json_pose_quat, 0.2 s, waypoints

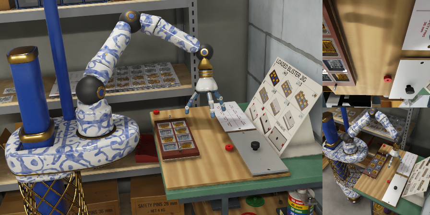R 523 43 99, -2 -25 -97, 86 -49 11, 142, tips 0 -93 140, 78 45 142, -79 45 141. Base. Camera 195 -1430 766, 8 92 -39, 99 -12 -6
{"arm": {"position": [0.523, 0.043, 0.099], "rotation": [0.104, 0.860, 0.494, -0.070], "gripper": 0.142, "thumb": [0.000, -0.093, 0.140], "index": [0.078, 0.045, 0.142], "middle": [-0.079, 0.045, 0.141]}, "base": [0.000, 0.000, 0.000]}

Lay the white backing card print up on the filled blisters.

{"arm": {"position": [0.637, 0.111, 0.093], "rotation": [0.102, 0.861, 0.495, -0.063], "thumb": [0.000, -0.090, 0.142], "middle": [-0.079, 0.046, 0.141]}}
